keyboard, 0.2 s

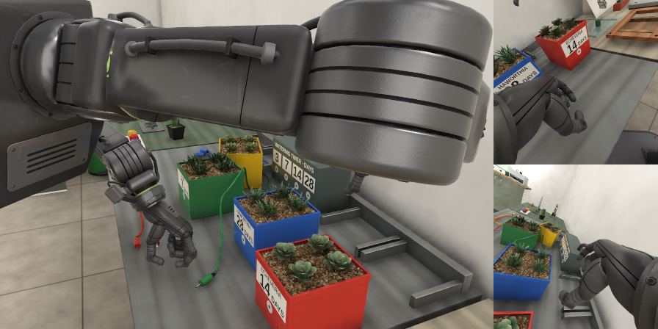R 174 269 607, -24 91 34, 5 -34 94, 44, tips 13 0 101, 12 78 102, 5 36 62, -8 33 55, -18 33 50. L -134 432 557, -11 93 -34, -99 -9 6, 10, tips 14 -23 90, 15 -55 91, 5 -36 62, -8 -34 55, -18 -33 50. Base. Camera 1300, 0 38 92, 100 -1 0

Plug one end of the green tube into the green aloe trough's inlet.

R> x1 L> d11 w10 e8 l1
